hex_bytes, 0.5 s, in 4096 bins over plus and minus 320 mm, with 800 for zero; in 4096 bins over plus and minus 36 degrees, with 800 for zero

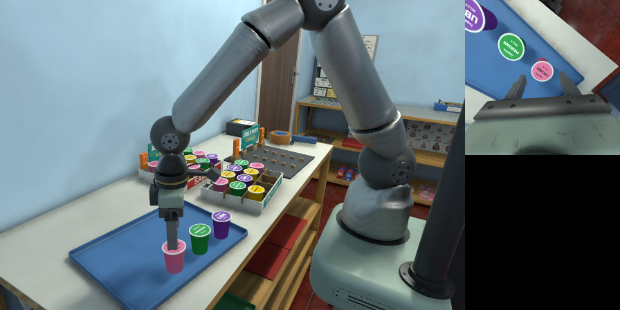R -114 398 558, 0 100 0, 13 0 -99, 69. Base. Camera 1262, 1 35 94, 100 -4 0

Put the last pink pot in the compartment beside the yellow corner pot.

8048008D780080181D5FB800800800
